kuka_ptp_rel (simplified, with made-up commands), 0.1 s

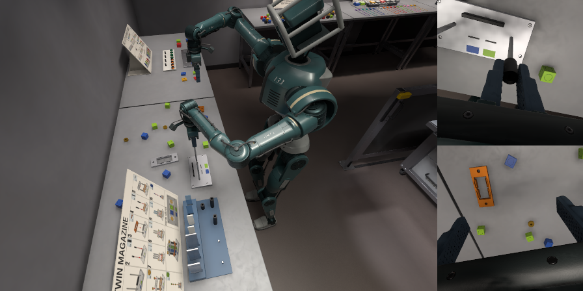R joints 134 58 -123 107 -68 89 -138, 422 -299 327, 0 0 -100, 0 100 0, 110. L joints 74 17 -76 84 73 -99 -115, 489 46 159, 0 2 -100, 2 -100 -2, 17. Torso joints 500. Base. Camera 486 767 919, -11 -66 -74, -98 18 -1

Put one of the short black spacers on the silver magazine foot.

L: PTP_REL {A1 -0.87, A2 0.95, A3 -0.45, A4 1.67, A5 -1.75, A6 1.75, A7 0.62}
L: GRIP(12.5)
